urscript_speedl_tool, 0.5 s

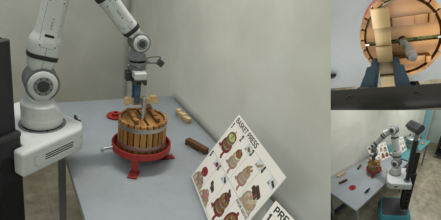R -65 624 1544, 0 100 1, 32 1 -95, 23. Base. Camera 1629, 3 39 92, 100 -8 0

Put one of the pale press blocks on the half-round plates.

speedl(in_tool([-0.003, 0.004, 0.023, -0.01, 0.00, -0.01]), a=5)
rq_move(254)
set_base([0.000, 0.000, 0.000])
